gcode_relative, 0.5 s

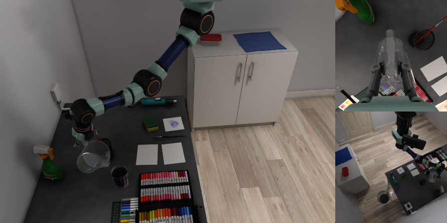R 544 318 229, 25 -19 -95, -61 -80 0, 19. Base. Camera 214 1187 1107, -4 -76 -64, -100 8 -4

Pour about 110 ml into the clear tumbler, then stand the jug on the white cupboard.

G91 G1 X10.1 Y0.2 Z16.2 A5.8 B7.2 C-18.4 S0.0
